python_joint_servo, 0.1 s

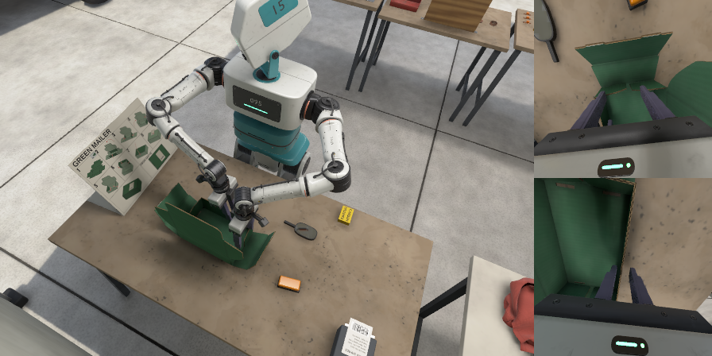R joints 90 12 -108 92 92 -60 -10, 422 46 57, 0 21 -98, -100 1 0, 30. L joints 95 31 -108 90 94 -74 -32, 495 149 87, 0 0 -100, 100 0 0, 80. Torso joints 362. Base. Camera 981 451 1220, -55 -25 -80, -47 88 4
right.servo_j([1.576, 0.208, -1.884, 1.614, 1.603, -1.049, -0.174])
right.gripper.move(0.030)
left.servo_j([1.655, 0.543, -1.885, 1.576, 1.645, -1.295, -0.560])
left.gripper.move(0.080)
torso.move(0.362)
base.move(0.000, 0.000, 0.000)

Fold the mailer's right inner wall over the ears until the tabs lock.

right.servo_j([1.616, 0.232, -1.851, 1.642, 1.636, -1.091, -0.152])
left.servo_j([1.640, 0.535, -1.891, 1.555, 1.638, -1.284, -0.570])
